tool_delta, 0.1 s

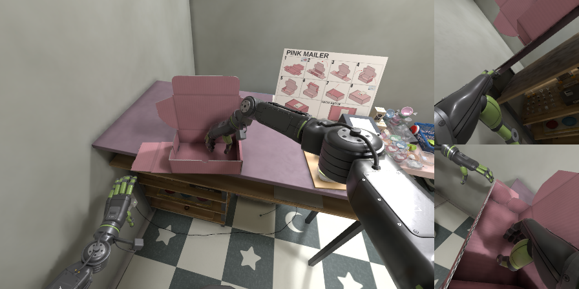R 8 531 507, 1 100 1, -97 1 25, 39, tips 16 20 125, 21 74 125, 4 74 125, -13 74 122, -27 77 109. L -306 649 358, 0 75 66, 0 66 -75, 96, tips 15 36 106, 21 -130 107, 4 -130 109, -13 -131 104, -31 -125 84. Base. Head 3 46. Camera 1367, 0 71 71, 100 0 0

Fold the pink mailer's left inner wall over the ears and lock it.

R499500516500500494501t500500500i500500500m500500500r500500500l500500500 L501498502t500500500i500500500m500500500r500500500l500500500 B500500500
